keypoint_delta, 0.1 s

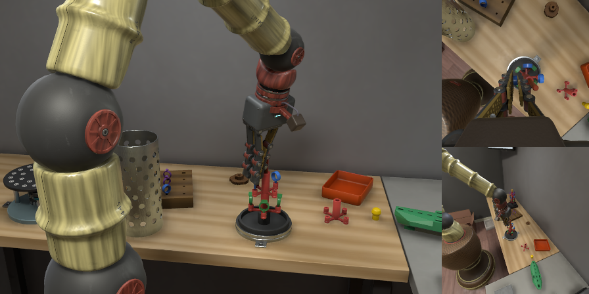R 72 456 974, -13 97 18, 80 0 60, 8. Base. Camera 606, 0 38 92, 100 0 0

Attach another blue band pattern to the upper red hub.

R499506500507500505494500495 B500500500
